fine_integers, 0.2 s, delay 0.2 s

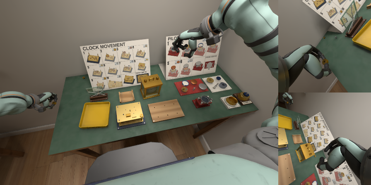R 417 -260 372, 0 0 -100, 86 50 0, 12, tips 14 22 90, 14 56 92, 6 36 62. L 474 375 104, 1 1 -100, -98 21 -1, 6, tips 14 -25 90, 15 -51 92, 5 -38 53. Base. Head -12 53. Camera 74 -15 650, 57 -12 -81, -21 -98 0
41694,-26027,37191,-15670,-27205,-14,1215,1405,2159,9049,1423,5648,9190,569,3621,6195,47449,37547,10371,-19688,24366,5,624,1410,-2542,9022,1524,-5068,9173,510,-3785,5266,0,0,0,-2079,9314

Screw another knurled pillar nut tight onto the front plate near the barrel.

41692,-26048,37201,-15669,-27207,-23,1211,1413,2178,9048,1394,5639,9190,570,3622,6206,44400,31005,12700,-16219,26883,32,0,1535,-3032,8822,1611,-4524,8906,509,-3737,5327,3,4,1,-2078,9307
